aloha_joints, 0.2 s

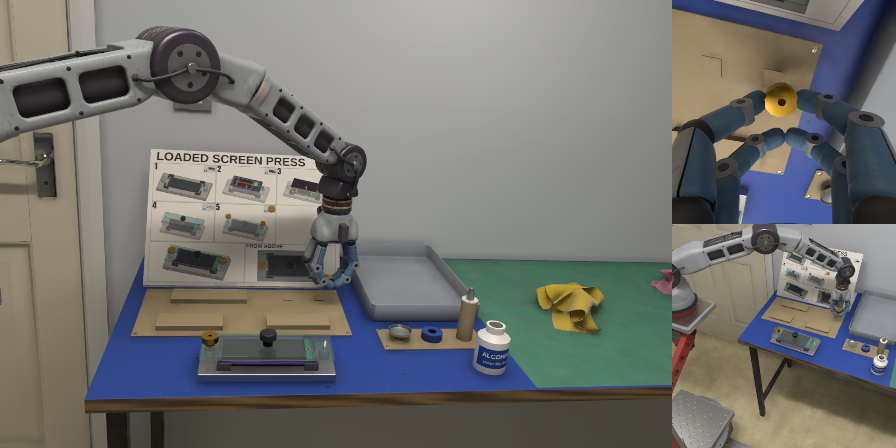R joints 60 70 53 0 58 17, 619 -648 56, 0 0 -100, 23 -97 0, 22, tips 18 -21 147, 18 17 146, -18 8 143, -18 -7 143. Torso joints 487. Base. Camera -488 -453 540, 94 -17 -31, -15 -99 8
[1.044, 1.217, 0.922, 0.001, 1.006, 0.291, 0.17, 0.018, -0.021, 0.147, 0.018, 0.017, 0.146, -0.018, 0.008, 0.143, -0.018, -0.007, 0.143, 0.487, 0.000, 0.000, 0.000]

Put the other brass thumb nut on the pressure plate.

[1.065, 1.128, 1.028, 0.000, 0.989, -0.035, 0.05, 0.018, -0.008, 0.143, 0.018, 0.000, 0.140, -0.018, 0.002, 0.141, -0.018, -0.001, 0.141, 0.487, 0.000, 0.000, 0.000]
